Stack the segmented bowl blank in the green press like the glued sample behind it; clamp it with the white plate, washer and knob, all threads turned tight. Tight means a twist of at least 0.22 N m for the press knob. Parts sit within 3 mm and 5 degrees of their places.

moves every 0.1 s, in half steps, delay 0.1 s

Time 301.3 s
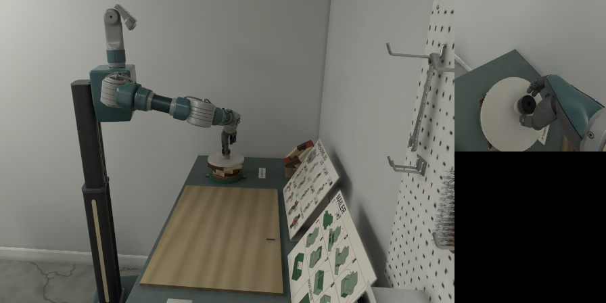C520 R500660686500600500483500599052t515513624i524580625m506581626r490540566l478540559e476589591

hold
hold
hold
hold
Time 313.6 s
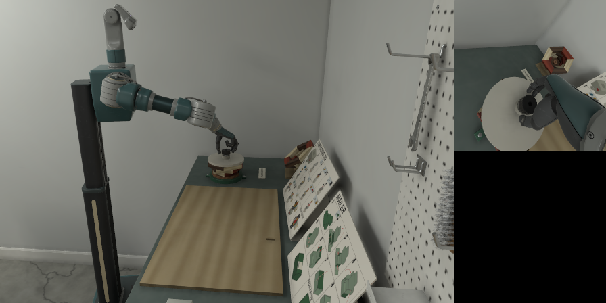C520 R500660685500600499589500546053t515513624i524580625m506581626r490541564l478540557e477588595

R498500501500420500500r500500502l501500501
R498498504501428502500
R499498503501440502500l500499501
R504498502500450500500
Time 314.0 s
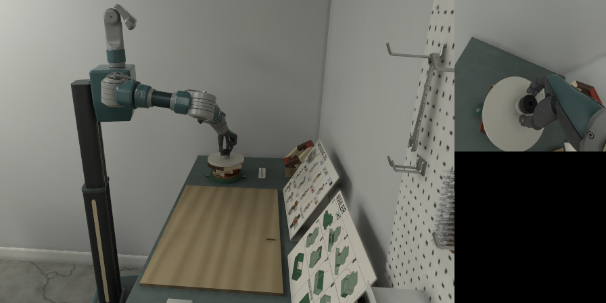C520 R499661685500600499544501590053t515513624i524580625m506581626r490541566l479540559e478578590

R503498501499452498500
R499498503499450498500e493554493
R497500502500442500500e486592492
R496500500500432500500e481598507
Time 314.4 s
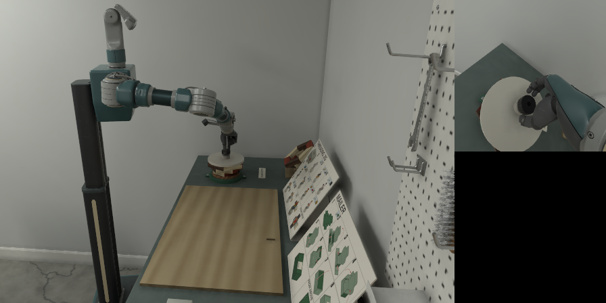C520 R500660686501600499508501600053t515513624i524580625m506581626r490541566l478539559e478579591

R496500500500432500500e480586529
R496500500500458500500
R496500500500484500500
hold
